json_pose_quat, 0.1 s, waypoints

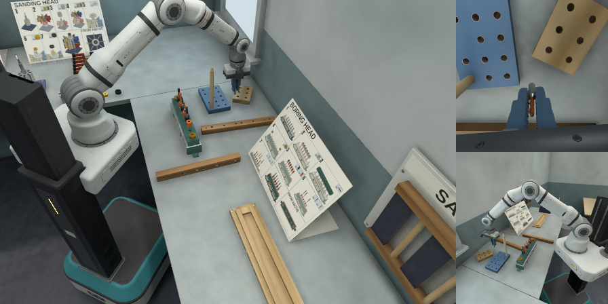R 600 -338 110, 0 0 -100, 68 -73 0, 8. Base. Camera -568 -759 1019, 64 24 -73, 39 -92 4
{"arm": {"position": [0.600, -0.338, 0.110], "rotation": [0.001, 0.931, 0.366, 0.001], "gripper": 0.008}, "base": [0.000, 0.000, 0.000]}

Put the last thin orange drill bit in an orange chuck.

{"arm": {"position": [0.524, -0.349, 0.132], "rotation": [-0.003, 0.931, 0.365, 0.006], "gripper": 0.000}, "base": [0.000, 0.000, 0.001]}
